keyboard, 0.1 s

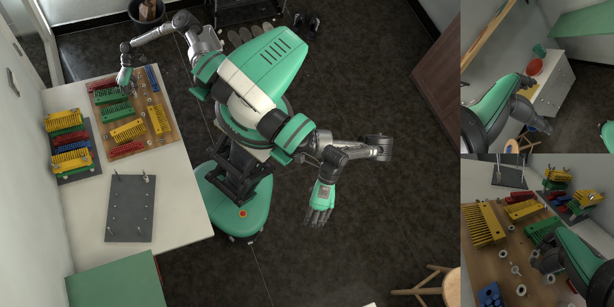R -354 1713 1087, 29 94 -18, -53 0 -85, 4, tips 14 33 124, 16 61 126, 7 44 71, -10 41 63, -21 40 56. L 356 1284 392, -1 100 -1, 19 1 98, 96, tips 15 12 123, 21 -106 124, 4 -106 125, -13 -107 122, -28 -104 102. Base. Camera 1766, 6 91 41, 100 -7 0

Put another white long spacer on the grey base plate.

R> r14 s5 x4 index 0 -1 0 middle 0 0 -2 ring 0 0 -1
